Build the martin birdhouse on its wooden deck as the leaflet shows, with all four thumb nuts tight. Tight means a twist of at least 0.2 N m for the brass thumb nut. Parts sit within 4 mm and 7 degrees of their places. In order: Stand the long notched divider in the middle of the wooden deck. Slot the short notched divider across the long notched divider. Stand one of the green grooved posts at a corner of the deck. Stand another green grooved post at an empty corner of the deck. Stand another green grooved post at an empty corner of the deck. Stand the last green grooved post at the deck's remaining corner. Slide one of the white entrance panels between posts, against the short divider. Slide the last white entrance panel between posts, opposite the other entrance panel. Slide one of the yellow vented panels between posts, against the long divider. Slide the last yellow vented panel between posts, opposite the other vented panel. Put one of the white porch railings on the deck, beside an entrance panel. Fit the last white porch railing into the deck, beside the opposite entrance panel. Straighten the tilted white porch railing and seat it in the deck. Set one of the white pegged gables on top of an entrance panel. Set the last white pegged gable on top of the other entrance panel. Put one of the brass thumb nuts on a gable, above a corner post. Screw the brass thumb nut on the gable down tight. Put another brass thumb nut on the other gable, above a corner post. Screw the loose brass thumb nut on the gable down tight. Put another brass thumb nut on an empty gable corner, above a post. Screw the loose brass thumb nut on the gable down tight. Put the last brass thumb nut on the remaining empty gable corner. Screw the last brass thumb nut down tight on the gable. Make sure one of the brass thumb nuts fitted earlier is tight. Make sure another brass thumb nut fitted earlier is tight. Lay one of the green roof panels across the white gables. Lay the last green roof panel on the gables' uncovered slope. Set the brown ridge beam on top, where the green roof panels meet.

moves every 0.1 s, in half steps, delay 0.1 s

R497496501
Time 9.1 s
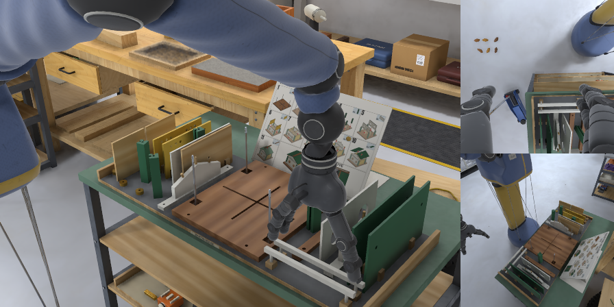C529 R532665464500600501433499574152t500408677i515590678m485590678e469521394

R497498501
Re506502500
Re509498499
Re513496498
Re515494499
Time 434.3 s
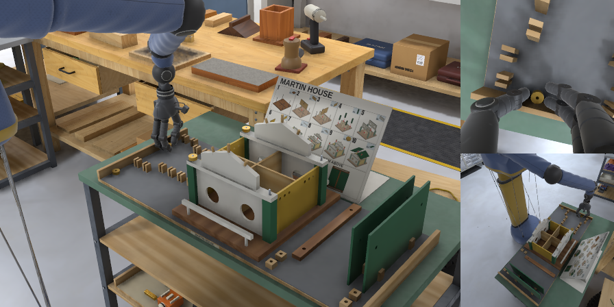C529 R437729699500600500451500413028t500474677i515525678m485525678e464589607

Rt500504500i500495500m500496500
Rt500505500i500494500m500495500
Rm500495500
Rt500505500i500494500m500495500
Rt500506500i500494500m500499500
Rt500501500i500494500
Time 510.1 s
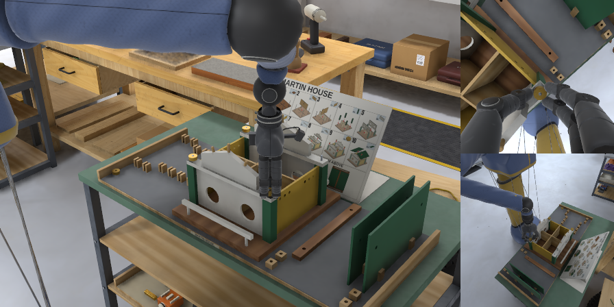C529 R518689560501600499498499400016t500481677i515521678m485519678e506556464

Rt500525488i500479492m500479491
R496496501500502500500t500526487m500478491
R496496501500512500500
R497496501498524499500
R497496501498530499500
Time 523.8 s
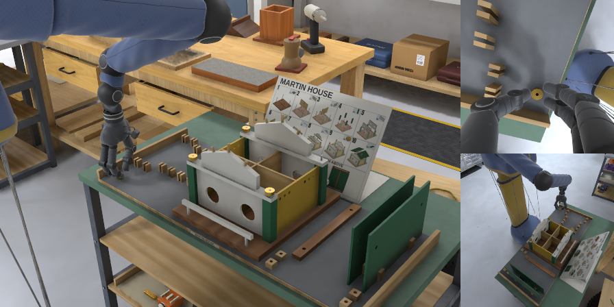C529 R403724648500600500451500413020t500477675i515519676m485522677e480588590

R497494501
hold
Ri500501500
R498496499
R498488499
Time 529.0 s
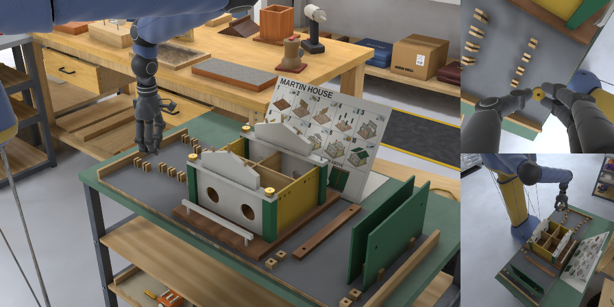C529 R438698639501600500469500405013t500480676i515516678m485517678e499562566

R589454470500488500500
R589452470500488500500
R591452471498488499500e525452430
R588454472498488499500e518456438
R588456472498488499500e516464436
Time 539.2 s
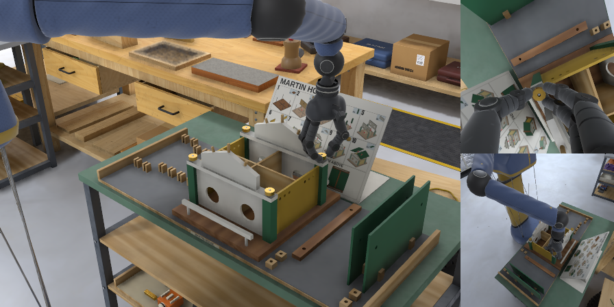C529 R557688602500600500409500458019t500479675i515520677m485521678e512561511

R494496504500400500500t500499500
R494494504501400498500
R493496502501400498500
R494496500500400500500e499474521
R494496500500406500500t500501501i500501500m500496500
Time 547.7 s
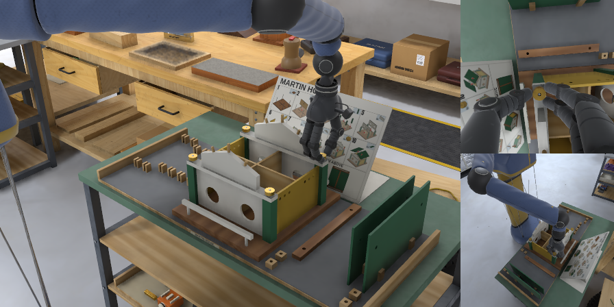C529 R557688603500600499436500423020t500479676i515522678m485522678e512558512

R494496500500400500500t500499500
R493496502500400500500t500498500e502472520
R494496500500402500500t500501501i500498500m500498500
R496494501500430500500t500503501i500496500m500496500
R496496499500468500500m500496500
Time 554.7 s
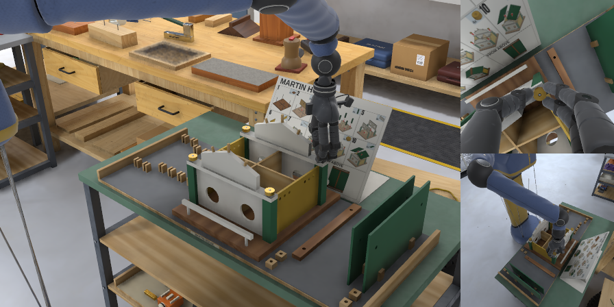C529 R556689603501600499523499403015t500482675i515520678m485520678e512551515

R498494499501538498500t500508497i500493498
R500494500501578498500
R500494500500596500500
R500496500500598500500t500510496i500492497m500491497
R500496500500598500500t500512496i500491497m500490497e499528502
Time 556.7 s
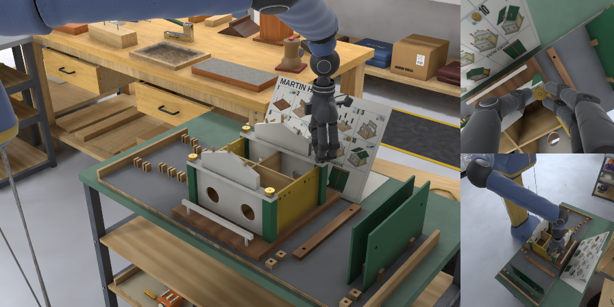C529 R556688603501600500516500401019t500481676i515523678m485521678e512552514

R503498499500594500500t500505497i500493498m500494497
R500498500500600500500t500511495i500489496m500490496
R498496499500598500500t500511496i500491497m500490496
R499496497500598500500i500491498m500490497e502532501
R499496497500600500500t500506498i500495499m500494498
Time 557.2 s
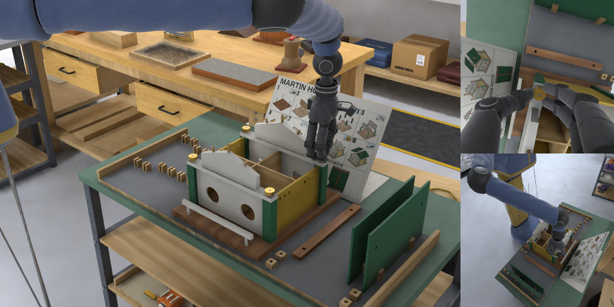C529 R557689602500600500431500428014t500483675i515519677m485520677e512560511

R497496497500600500500t500501500i500499500m500499500
R497496497500574500500t500498500i500502500m500502500
R497496501498496499500e498498516
R496496505498428499500
R494496506500402500500
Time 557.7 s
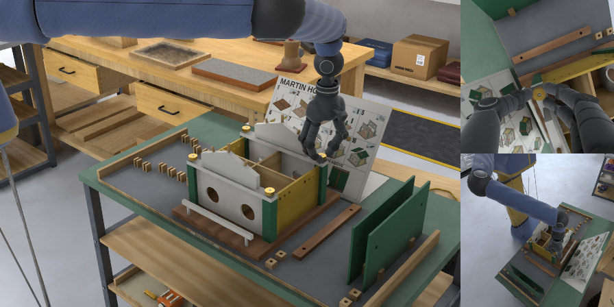C529 R557688602500600499416500446019t500480675i515522678m485522677e512561511

R493496502500400500500i500499499
R496494501500400500500
R494496500500400500500e502474520
R493496502502400501500
R493496502500410500500t500496502i500503502m500497501
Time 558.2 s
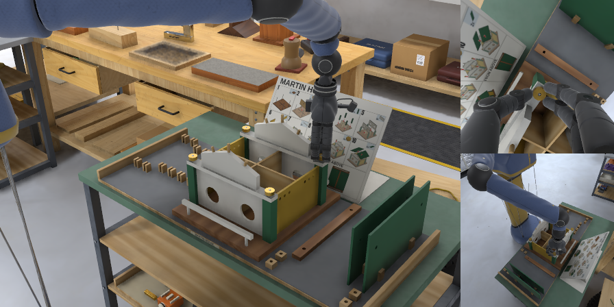C529 R557688603501600499496500400019t500480675i515522677m485522677e512554514

R494496500500444500500
R496496501500476500500t500498501i500502501m500501500
Rt500505498i500496498m500497498
Rt500511496i500491497m500493497
Rt500514495i500489497m500490497
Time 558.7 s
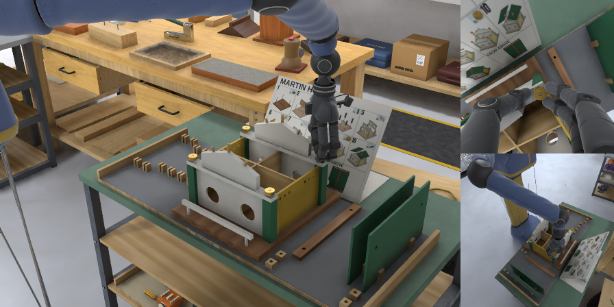C529 R556688603501600499523499403016t500482675i515521677m485520677e512552515

Rt500510496
R498494499501512498500t500510496i500491497m500491497
R500496500501552498500i500490497m500490497
R500496500500588500500i500491497
R501496498500600500500e502532501
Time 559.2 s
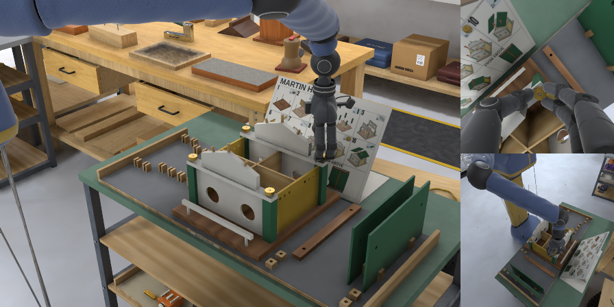C529 R556688603501600499487500401013t500483675i515520677m485518677e512555513

R503496499500600500500
R501496498500598500500
R499496496500598500500t500508498i500493498m500493498
R499496496500600500500t500503499i500498499m500498499
R498496495500590500500t500499500i500501500m500501500e500524500
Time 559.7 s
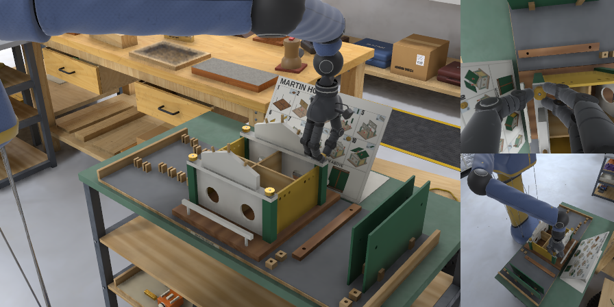C529 R557688602500600500408500462015t500482675i515520677m485519678e512563510

R496498499498522499500t500498500i500502500m500502500
R495496502498444499500i500502500
R494496504500406500500
R495496502500398500500t500500499
R495496502500398500500e499476521
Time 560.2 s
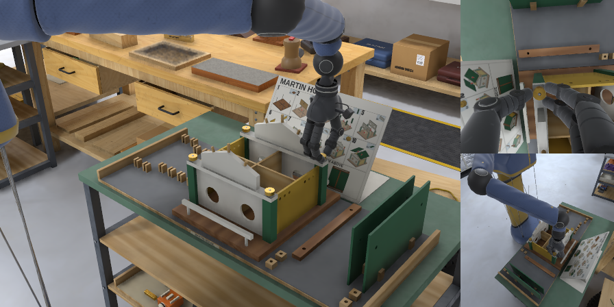C529 R557688602500600499438499422019t500480675i515522677m485521678e512560512

R495496502500400500500i500499500
R493494502500400500500
R491496501500404500500t500499502i500498501m500501500
R494496500502434501500t500500502i500497500
R496496501502474501500t500501502i500501501
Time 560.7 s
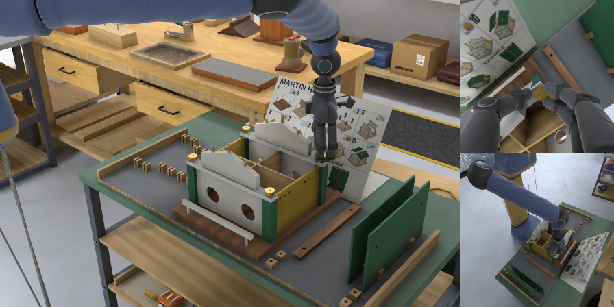C529 R556688603501600499518499402019t500479676i515522678m485522678e512553514

R498496499500528500500t500499500i500498499m500499500
R500496500500578500500t500504498i500495498m500495499e501522503
R501498498500598500500t500506497i500493498m500493498
R500496500498600499500t500508497i500493498m500492498
R500496500498598499500t500509497i500493498m500492498
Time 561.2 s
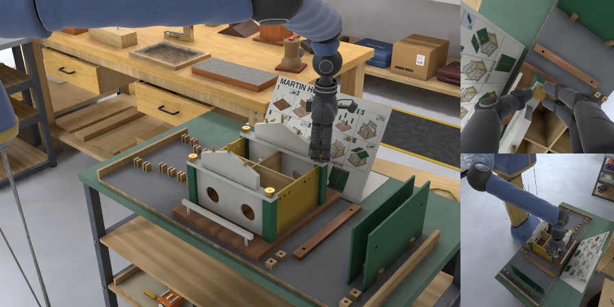C529 R557688603500600499455499411015t500481675i515519677m485520677e512557513

R499496497501598498500t500508497
R499496497501600498500t500503499i500497499m500497499
R499496496500598500500t500499500i500501500m500501500e498524499
R496496499500546500500t500498500i500502500m500502500
R497496503500464500500t500498500i500502500m500502500
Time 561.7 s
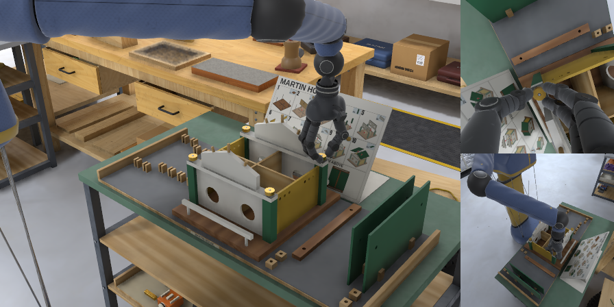C529 R557688602500600500405500469017t500480676i515520678m485521678e512563510

R496496505500414500500
R494496504500400500500i500501500m500501500
R493496502500398500500
R495496502500400500500e500474519
R494496500501400498500
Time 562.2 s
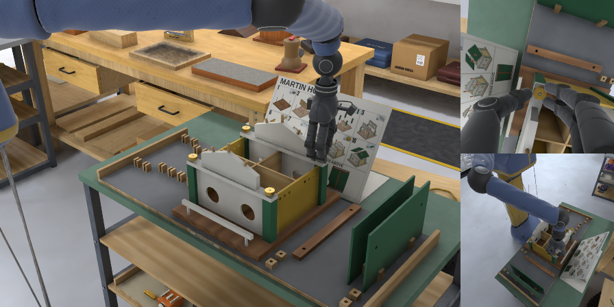C529 R557689603500600499466500406020t500479675i515522678m485522678e512556513

R494494500501400498500t500498501
R493492502500424500500t500502501i500496500m500496500
R494496500500460500500
R496498499500484500500t500500501i500501500m500501500
Rt500502499i500498499m500498499
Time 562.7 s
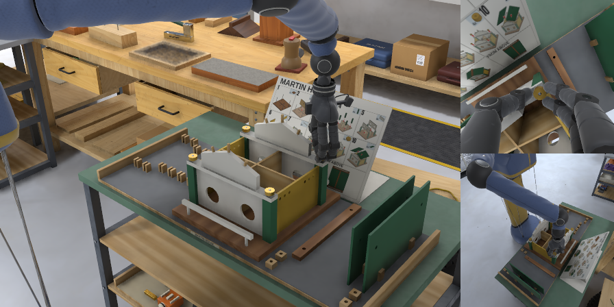C529 R556688603501600500523500403018t500480677i515521678m485520678e512552514

Rt500507497i500494498m500495498
Rt500512494i500490496m500490496
Rt500507497i500494498m500494498
R497496501500528500500t500507497i500493498m500493498
R500494500500570500500t500507498
R501496498500594500500i500492498
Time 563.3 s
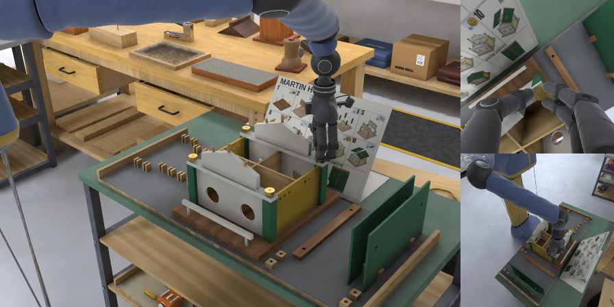C529 R557688603501600500498500400014t500482675i515520677m485519677e512554513

R501496498500600500500t500509497m500492498
R501496498500600500500t500512495i500491497m500490497
R501496498498600499500e497528503
R499496497498598499500t500506497i500495498m500495498
R497498497500598500500t500501500i500499500m500499500
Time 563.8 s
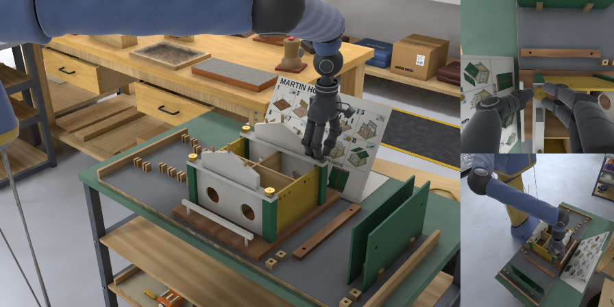C529 R557688602500600499417499444014t500482675i515519677m485519678e512562511

R497496497500568500500t500498500i500501500m500502500
R498496499500488500500t500497500i500503500m500503500
R497498503500424500500i500503500m500503500e500482519
R494496504500402500500
R492494504500400500500
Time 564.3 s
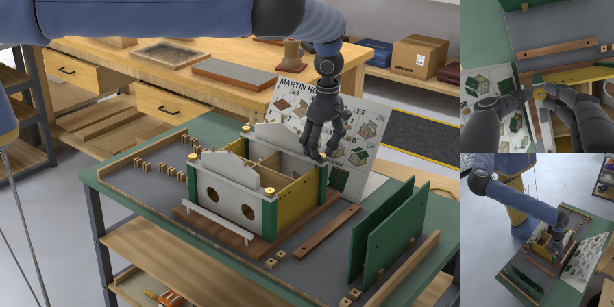C529 R557689602500600499429499430021t500479676i515522678m485522678e512561511

R495492502501400498500t500498500
R493496502501400498500
R491498501500400500500e500474519
R494496500500414500500t500503501i500496500m500496500
R496496501500448500500t500503501
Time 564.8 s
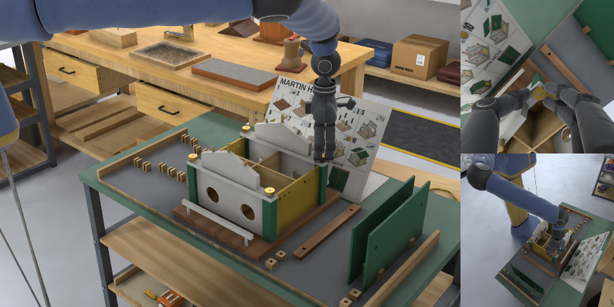C529 R556688603501600500513499401022t500477676i515522678m485522678e512553514

R497496501500494500500m500496500
R498496499500550500500t500500499i500499500m500499500
R500498500500590500500t500503498i500497498m500496498
R500498500500602500500t500508496i500493497m500492497
R500496500500600500500t500512495i500490496m500490496e502534501
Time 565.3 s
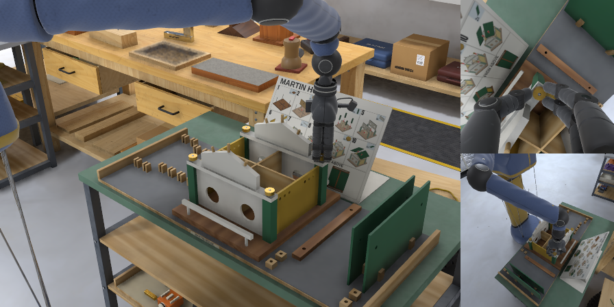C529 R557688603500600499466500406016t500481675i515519677m485520677e512558512

R501496498500598500500
R499496497500598500500t500507498i500494498m500493498
R497496497499600497500t500501500i500499500m500498500e499530497
R497496497498586499500t500498500i500501500m500501500
R498496499500514500500t500498500i500502500m500502500
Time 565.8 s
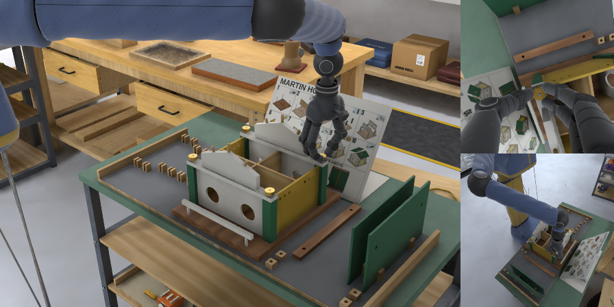C529 R557688602500600499405500469016t500481675i515519677m485520678e512564510

R495496502500438500500i500502500
R494496504500404500500e501480522
R494496504500398500500
R495494502500400500500
R496496501500400500500e502478518
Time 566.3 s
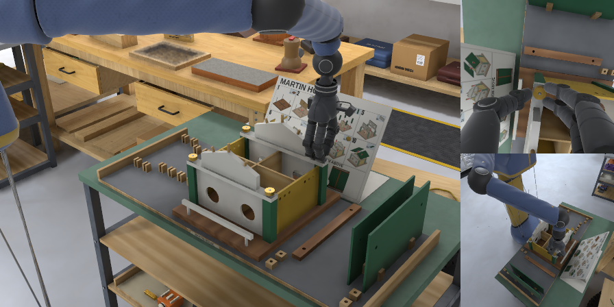C529 R557688603500600499456499410019t500480675i515522677m485521678e512559512

R493496502500400500500i500499499
R493496502500406500500t500501502i500497501m500497501
R494496500502438501500i500501501m500501501e499486510
R496496501502472501500t500498501i500501501
R498496499501490498500t500503498i500497498m500497498
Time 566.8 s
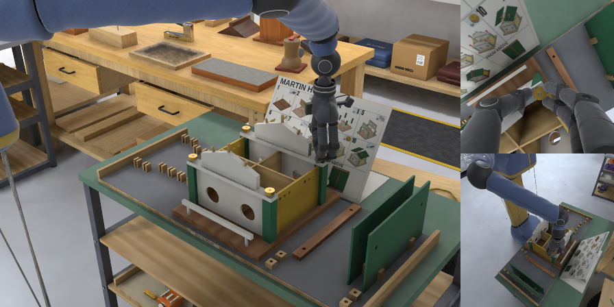C529 R556688603501600500522500402019t500480677i515522678m485522679e512553514

Rt500507496i500493497m500493497
R496496501t500509496i500492497m500491497
Rt500506498i500495499m500494498
Rt500506498i500495499m500493498
hold
R497494501500524500500i500494498
R500494500500566500500t500507498m500492498
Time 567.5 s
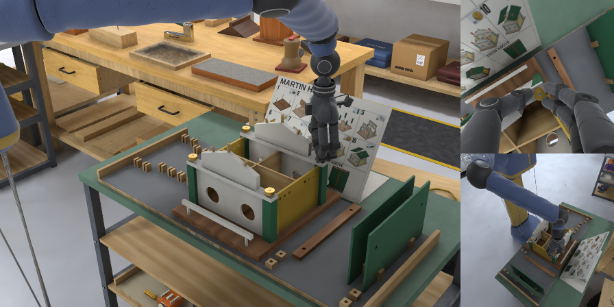C529 R556688603501600500521500402015t500482675i515520677m485520678e512553514

R500496500500594500500t500508497i500493498m500490497
R501496498500600500500t500509496i500492497m500489496
R501496498500600500500t500510496i500491497m500489496
R499496497500600500500t500511496m500488496e500528500
R499496497500598500500t500506498i500495499m500493498
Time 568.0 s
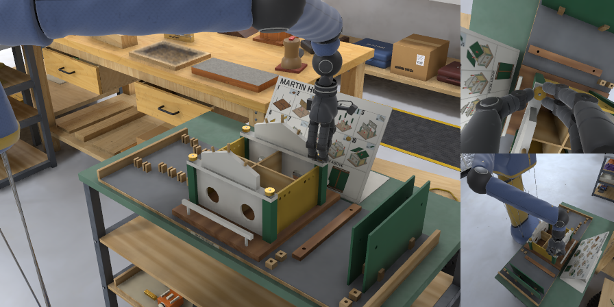C529 R557688602500600500438500422013t500483675i515519677m485519678e512561511

R499496497500598500500t500501500i500499500m500499500
R497496497500574500500t500499500i500501500m500501500
R496496501500498500500t500497500i500503500m500503500
R495498502498428499500e500482523
R494496504498402499500
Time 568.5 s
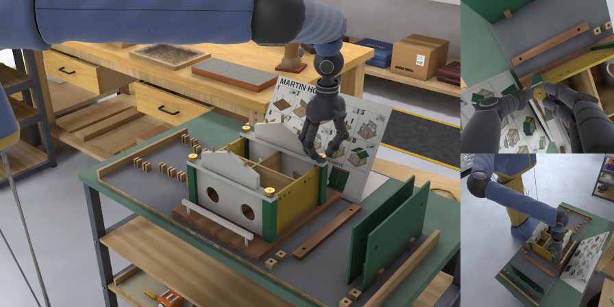C529 R557688602500600500411500455018t500480676i515521677m485521678e512562510

R494494504500400500500i500500499
R495496502500400500500
R494496500500400500500
R494496500500400500500i500499500e498478516
R493496502500410500500t500502501i500503501m500495500
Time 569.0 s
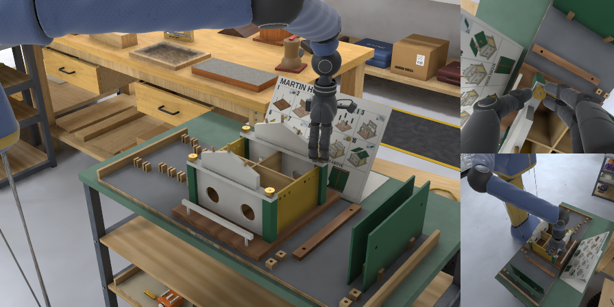C529 R557688603501600499486499401020t500479675i515522677m485523678e512555513

R493496502500444500500
R496494501500490500500m500495500
R500496500500546500500i500498500m500498499
R503496499500586500500t500504498i500494499m500496498e502530501
R501498498500600500500t500506497i500493498m500494497
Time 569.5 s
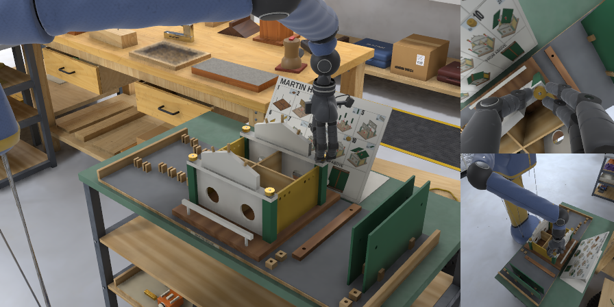C529 R557688603501600499496499400018t500481676i515523678m485520679e512556513

R501498498500600500500t500508496i500493498m500493497
R499500497500598500500t500508496m500491496
R499498497500598500500t500506498i500496499m500493498e500526500
R499498496500598500500t500502500i500499500m500498500
R498498495498590499500t500499500i500501500m500501500
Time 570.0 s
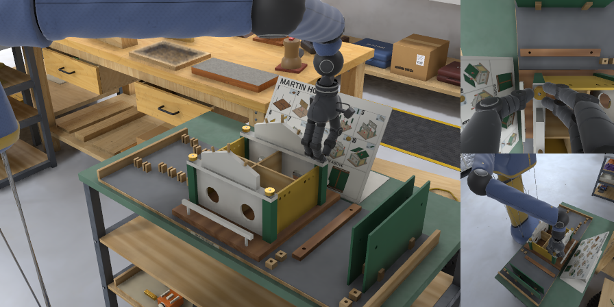C529 R557688602500600500416500445014t500483675i515519677m485520678e512563510

R496498499498522499500t500497500i500503500m500502500
R495498502500444500500m500502500
R494498504500406500500
R494496504500398500500i500499500e501476522
R494494504500400500500i500498500
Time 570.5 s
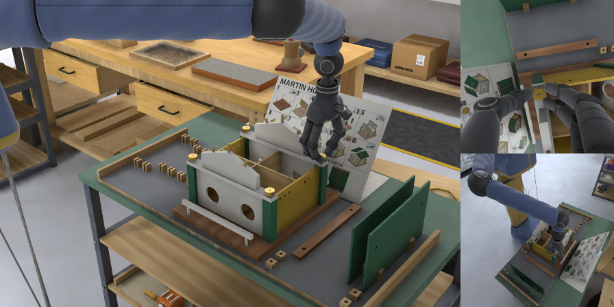C529 R557689603500600499431499428020t500480675i515522677m485522678e512560512

R495492502501400498500
R493492502503400499500
R491498501502404501500t500500501i500503501
R494496500500434500500t500502501e500484519
R496496501500468500500t500499501i500502501
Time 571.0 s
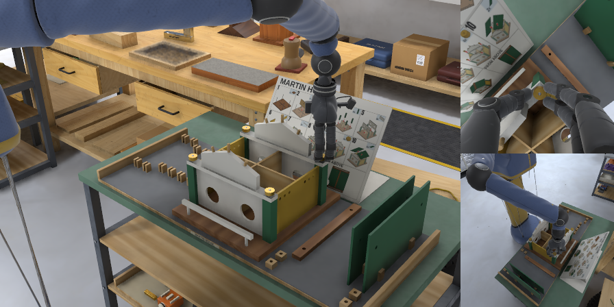C529 R556688603501600500515500401020t500480676i515522677m485522678e512553513

R497496501500490500500t500501500i500497500m500497500
Rt500506497i500493498m500492498
Rt500512496i500489497m500488497
Rt500511495i500489496m500489496
R497496501500504500500t500509497i500491498m500491497
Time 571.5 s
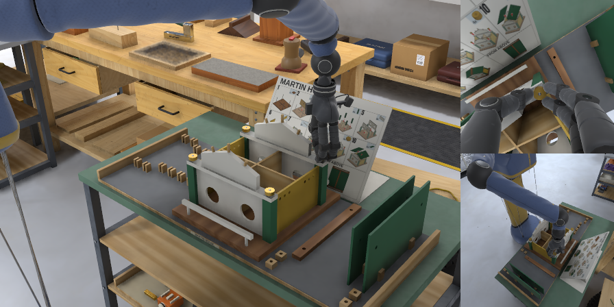C529 R556688603501600500523500403014t500483675i515520677m485519678e512553514

R497496501500540500500m500491497
R500496500500580500500t500509497m500490497
R503496499500598500500t500510496i500490497
R501496498498600499500t500511496
R501498498498598499500e497532501
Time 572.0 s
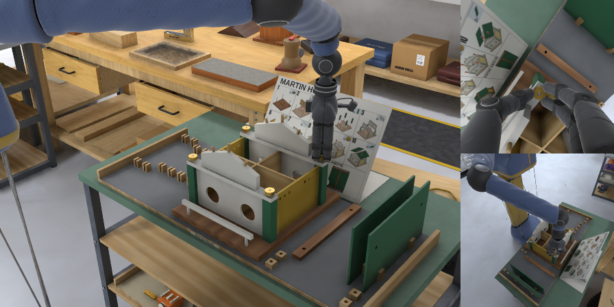C529 R557688603500600500464500407013t500483675i515519678m485518678e512559512

R501498498500598500500t500510496i500491497m500491497
R499496496501600498500t500504499i500496499m500496499
R498498495498598499500t500499500i500501500m500501500e498528499
R497498497498546499500t500498500i500502500m500502500
R497498501500464500500t500497500i500503500m500503500
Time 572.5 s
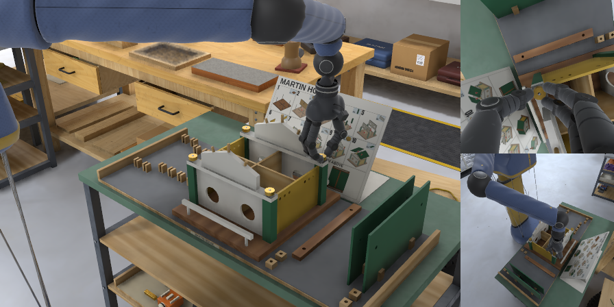C529 R557688602500600499405500469016t500481676i515521678m485520678e512565509

R495496502500414500500i500503500
R494496504500400500500e499478521
R494496504500398500500i500500499m500501500
R495494502500400500500t500499500i500499500
R493494502500400500500t500498500
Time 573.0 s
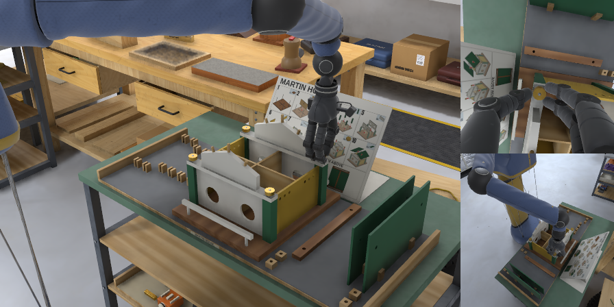C529 R557688603500600499457499410021t500479676i515523677m485522678e512558512

R493496502501400498500t500499501i500501501m500499500e499476515
R492496499500424500500t500503501i500496500m500495500
R494494500500460500500
R498496499500512500500i500495500m500495500
R500498500500566500500t500501499i500499499m500498499
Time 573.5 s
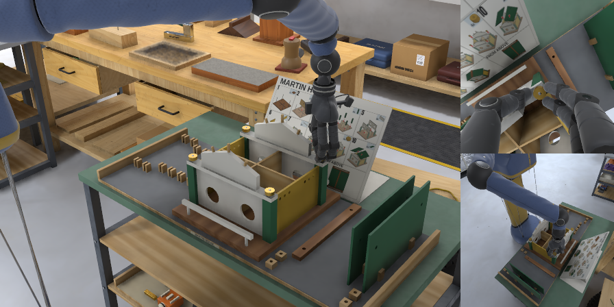C529 R556688603501600499519499402017t500480677i515521678m485520679e512554514

R500498500500594500500t500506497i500495498m500494497
R500498500500600500500t500511495i500493497m500491496
R501498498500600500500t500512495i500492497m500490496e498528499
R499496497501598498500m500490496
R499496497501598498500t500512495i500492497m500489496
